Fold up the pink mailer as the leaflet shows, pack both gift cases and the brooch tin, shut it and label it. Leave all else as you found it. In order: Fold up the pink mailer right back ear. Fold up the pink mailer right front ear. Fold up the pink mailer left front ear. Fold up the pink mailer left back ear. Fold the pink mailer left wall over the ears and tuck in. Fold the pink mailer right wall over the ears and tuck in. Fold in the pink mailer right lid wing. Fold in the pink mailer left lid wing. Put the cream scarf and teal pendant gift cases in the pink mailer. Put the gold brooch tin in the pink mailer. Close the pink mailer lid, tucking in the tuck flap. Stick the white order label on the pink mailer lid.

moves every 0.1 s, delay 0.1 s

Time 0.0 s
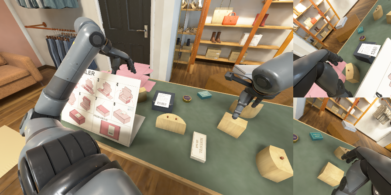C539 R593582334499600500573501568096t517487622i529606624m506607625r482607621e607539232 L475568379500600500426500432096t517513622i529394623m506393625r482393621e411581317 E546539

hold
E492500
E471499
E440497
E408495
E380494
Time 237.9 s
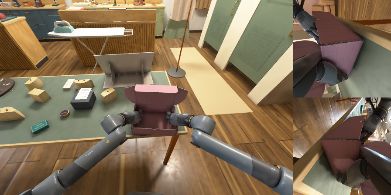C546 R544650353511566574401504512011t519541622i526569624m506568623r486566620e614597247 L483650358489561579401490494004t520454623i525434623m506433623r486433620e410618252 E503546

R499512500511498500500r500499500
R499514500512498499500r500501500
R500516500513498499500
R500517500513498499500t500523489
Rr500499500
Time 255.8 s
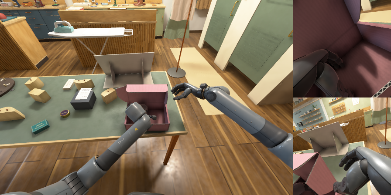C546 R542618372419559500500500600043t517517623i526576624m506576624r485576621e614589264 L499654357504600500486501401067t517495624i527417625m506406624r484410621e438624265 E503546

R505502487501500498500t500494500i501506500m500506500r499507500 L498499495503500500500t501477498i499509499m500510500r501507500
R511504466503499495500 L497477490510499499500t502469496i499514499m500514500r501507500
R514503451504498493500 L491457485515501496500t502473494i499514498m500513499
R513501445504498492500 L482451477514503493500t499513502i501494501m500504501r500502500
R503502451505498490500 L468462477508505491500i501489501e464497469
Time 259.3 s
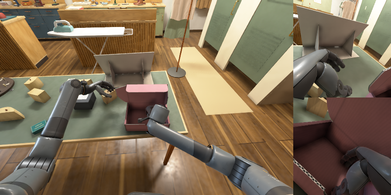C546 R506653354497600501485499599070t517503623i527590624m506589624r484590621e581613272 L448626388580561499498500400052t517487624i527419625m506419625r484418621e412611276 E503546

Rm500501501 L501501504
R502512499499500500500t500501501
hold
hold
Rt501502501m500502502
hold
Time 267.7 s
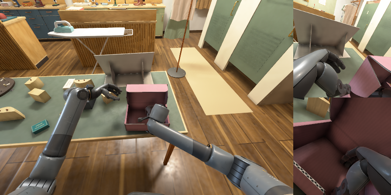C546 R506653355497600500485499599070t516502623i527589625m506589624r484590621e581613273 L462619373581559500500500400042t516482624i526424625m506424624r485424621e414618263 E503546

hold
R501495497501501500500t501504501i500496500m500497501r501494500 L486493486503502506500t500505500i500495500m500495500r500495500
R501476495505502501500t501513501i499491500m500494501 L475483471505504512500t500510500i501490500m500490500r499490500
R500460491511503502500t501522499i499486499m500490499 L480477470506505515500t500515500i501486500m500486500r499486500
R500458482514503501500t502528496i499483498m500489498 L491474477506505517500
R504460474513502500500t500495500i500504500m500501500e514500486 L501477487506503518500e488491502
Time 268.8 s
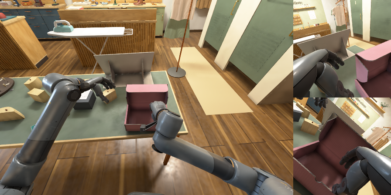C546 R514620337497597524488476596057t517510624i527584625m506584624r484584621e595611260 L457601359542590508485515402073t516498624i528409625m506409624r483409621e400608263 E503546

R533466491 L512480500506502516500
R532468503499499499500e491512485 L511481500505502516500
R533470515498499499500e475522489 L510481499505502516500
R535473524e486507505 L510481499505502516500
R536473528499500499500 L508487499504502511500
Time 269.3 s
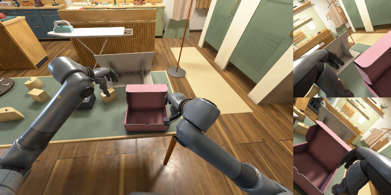C546 R532602337496597523486477596057t517510624i527584625m506584624r484584621e594614256 L461590359513598518476520405073t516498624i528409625m506409624r483409621e398599276 E503546

R537472530499500499500 L504495500502501505500
R536472530 L501500500500500501500
R534471529499501500500
R523480519 L499500500
R510492508
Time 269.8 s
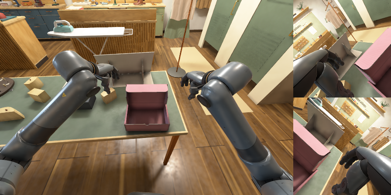C546 R552587352497598521486479597057t517510624i527584625m506584624r484584621e597606267 L463588359505598520474521406073t516498624i528409625m506409624r483409621e397597277 E503546

hold
R500500499
hold
hold
hold
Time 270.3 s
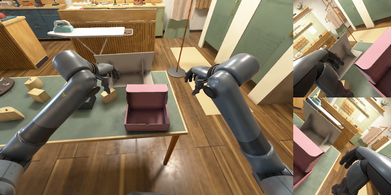C546 R553587353497598521486479597057t517510624i527584625m506584624r484584621e597606267 L463588359505598520474521406073t516498624i528409625m506409624r483409621e397597277 E503546

R499499498 L501499499
L501499498
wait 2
R500500500
B500500502
B500500509
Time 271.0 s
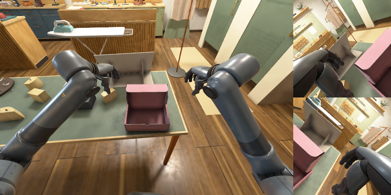C546 R553586352497598521486479597057t517510624i527584625m506584624r484584621e597606267 L463588358505598520474521406073t516498624i528409625m506409624r483409621e397597277 E503546

B500500518
B500500528
R498500500 L498500500 B500500535
B500500543
B500500550
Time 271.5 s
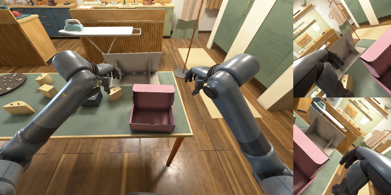C546 R552586352497598521486479597057t517510624i527584625m506584624r484584621e596606268 L463588359505598520474521406073t516498624i528409625m506409624r483409621e396597275 E503546

R499499500 L499500499 B500500556
B500500562
R499500500 B500500567
B500500571
R499500500500499500500 B499500575
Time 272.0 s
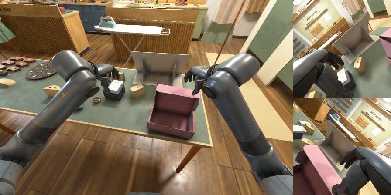C546 R552586352497598521486479597057t517510624i527584625m506584624r484584621e595606269 L462588358505598520474521406073t516498624i528409625m506409624r483409621e396597274 E503546

B499500580
L499499499 B500500582
B500500582
B500500582
B500500582
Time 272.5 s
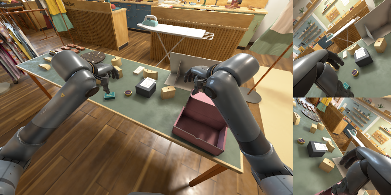C546 R552586352497598521485479597057t517510624i527584625m506584624r484584621e595606270 L462587358506598520474521406073t516498624i528409625m506409624r483409621e395597274 E503546

B500500581
B499500578
B499500574
B500500569
B500500564
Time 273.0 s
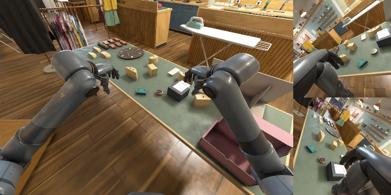C546 R552586352497598521485479597057t517510624i527584625m506584624r484584621e597606267 L462587358506598520474521406073t516498624i528409625m506409624r483409621e397597277 E503546

R501500500 B500500559
R501500499 L501500500 B500500552
B500500544
B499500536
R502500500 L502500500 B500500528
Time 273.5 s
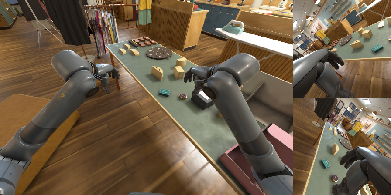C546 R552586352497598521485479597057t517510624i527584625m506584624r484584621e596606268 L462588358506598520474521406073t516498624i528409625m506409624r483409621e397597276 E503546

B500500520
R501500500500501500500 B500500512
R501500500 L501500501 B501500504
L501499500 B508500500
R501500500 B518500499
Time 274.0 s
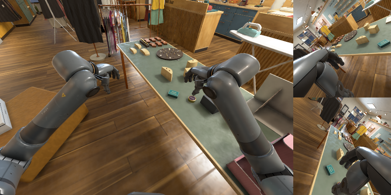C546 R553586352497598521486479597057t517510624i527584625m506584624r484584621e597606267 L463588359506598520474521406073t516498624i528409625m506409624r483409621e398597277 E503546

B530500500
B542500499
B551500499
B557500499
B561500500
